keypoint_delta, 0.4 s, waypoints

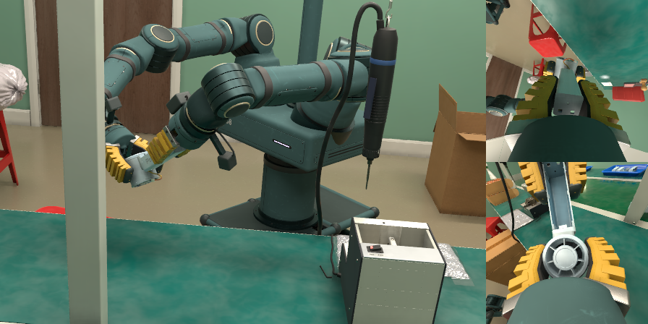R -158 480 1108, 69 31 -66, -69 0 -72, 52. L -105 420 1058, -52 73 46, -66 0 -75, 27. Camera 615, 3 38 93, 100 -7 0

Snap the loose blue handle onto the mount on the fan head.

R501497500491504493505504507 L498497501516504514488504483
